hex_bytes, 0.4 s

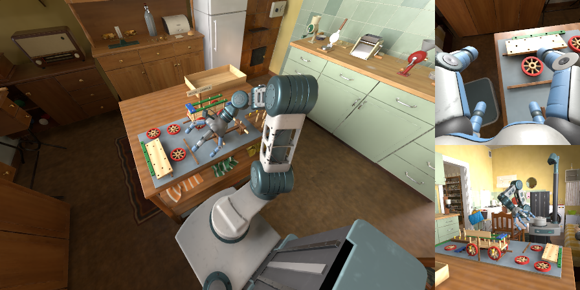R -79 529 431, -68 68 -29, 18 54 82, 139, tips 0 -79 157, 79 0 158, 0 79 158, -79 0 158. Base. Camera 1494, 0 79 62, 100 0 0

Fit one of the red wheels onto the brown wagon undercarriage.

9848919F496382AD4C225800800800800800800800800800800800800800800800
